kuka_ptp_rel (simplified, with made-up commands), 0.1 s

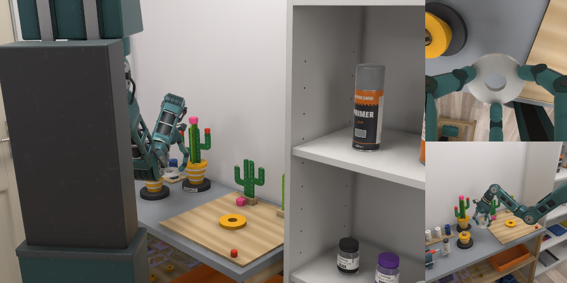R joints 7 29 93 25 -90 146, 572 -17 147, 0 0 -100, -83 -56 0, 62, tips 0 -38 152, 35 20 152, -34 20 153. Torso joints 713. Base. Camera -955 -390 724, 94 14 -30, 13 -99 -3

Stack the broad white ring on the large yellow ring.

PTP_REL {A1 -2.07, A2 2.69, A3 -5.01, A4 -0.89, A5 2.82, A6 0.09}
GRIP(46.7)
